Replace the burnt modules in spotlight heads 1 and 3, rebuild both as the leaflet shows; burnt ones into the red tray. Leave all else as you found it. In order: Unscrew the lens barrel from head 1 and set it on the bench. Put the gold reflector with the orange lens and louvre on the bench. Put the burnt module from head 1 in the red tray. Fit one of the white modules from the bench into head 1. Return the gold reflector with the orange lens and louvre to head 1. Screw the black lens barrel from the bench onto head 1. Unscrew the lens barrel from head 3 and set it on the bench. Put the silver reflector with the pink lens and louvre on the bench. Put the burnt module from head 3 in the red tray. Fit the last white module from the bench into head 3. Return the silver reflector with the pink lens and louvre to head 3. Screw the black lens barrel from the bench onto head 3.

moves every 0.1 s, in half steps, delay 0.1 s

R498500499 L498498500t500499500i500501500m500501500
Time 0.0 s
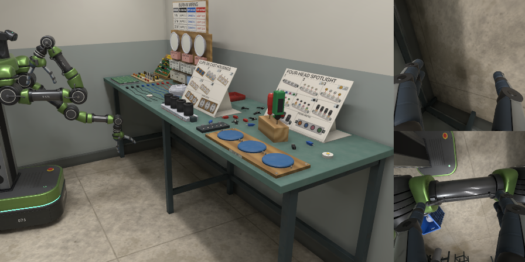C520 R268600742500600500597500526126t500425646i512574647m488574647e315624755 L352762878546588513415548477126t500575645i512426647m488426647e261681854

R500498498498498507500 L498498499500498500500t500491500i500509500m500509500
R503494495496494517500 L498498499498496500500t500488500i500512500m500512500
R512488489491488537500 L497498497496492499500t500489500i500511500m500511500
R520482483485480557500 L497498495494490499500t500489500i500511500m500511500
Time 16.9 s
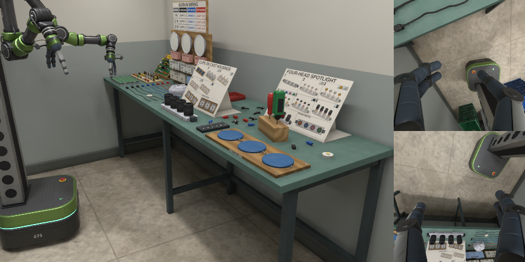C520 R340565642500599514428490569126t500425646i512574647m488574647e266550691 L349610843499600500508500400067t500543645i512459646m488459646e276537816

B535433512
B536431512
B536430512
B537430512
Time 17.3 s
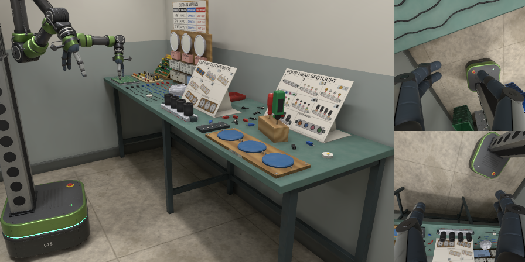C520 R365565625499599514426490566126t500425646i512574647m488574647e290550671 L368610826499600500511500401067t500543645i512459646m488459646e295537796

B537430513
B537430513
B536430513
B536431512
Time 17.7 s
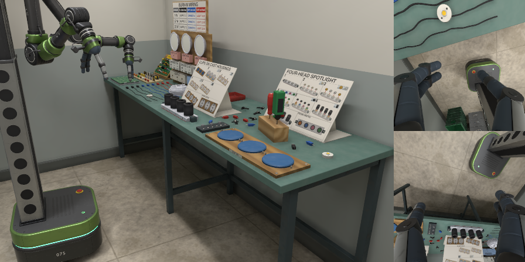C520 R390566609499599514424490564126t500425646i512574647m488574647e316550651 L386610810499600500515500401067t500543645i512459646m488459646e317537776

B536432512
B536433512
B534435512
B533437512
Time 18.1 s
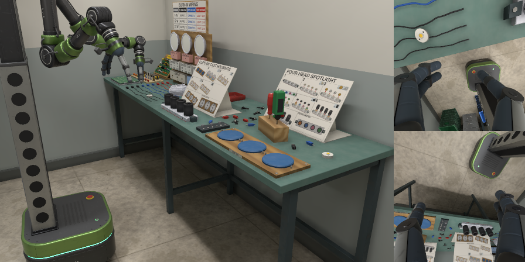C520 R421565591498599514421490561126t500425646i512574647m488574647e342550632 L409610792499600500518500402067t500543645i512459646m488459646e339537758

B532440511
B531442510
B528445510
B527448510
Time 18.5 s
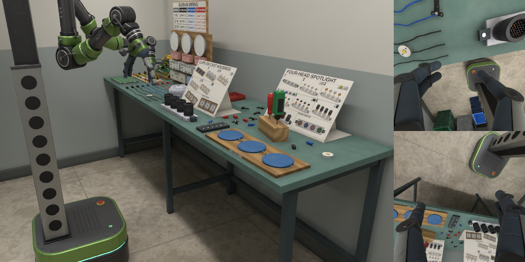C520 R446566578498599514419490558126t500425646i512574647m488574647e366550617 L428610778499600500522500402067t500543645i512459646m488459646e358537742

B525452509
B523455508
B521459507
B519463506
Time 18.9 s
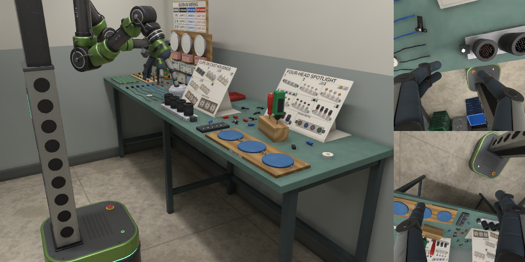C520 R466566568497599514418490556126t500425646i512574647m488574647e385550604 L443610767499600500524500403067t500543645i512459646m488459646e375537729

B517468505
B514472505
B512477505
B510481504
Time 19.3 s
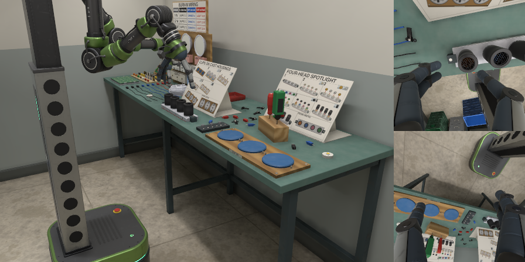C520 R479566562497599514417490555126t500425646i512574647m488574647e399550596 L453610761499600500525500403067t500543645i512459646m488459646e386537721

B507486502
B504491501
hold
hold
